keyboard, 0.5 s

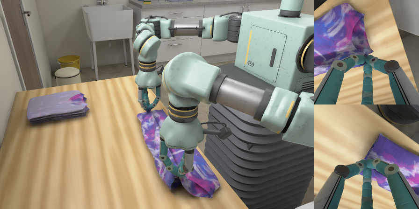R -35 463 823, 0 100 0, 36 1 -93, 0, tips 0 -6 148, 7 2 147, -8 6 148. L 51 416 433, 0 100 0, 36 0 -93, 0, tips 0 6 148, 8 -7 147, -7 -1 146. Base. Camera 509, 0 49 87, 100 0 0

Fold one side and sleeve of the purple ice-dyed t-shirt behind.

R> a4 r12 w7 z56 thumb 0 -48 11 index 45 27 17 middle -48 28 18 L> z25
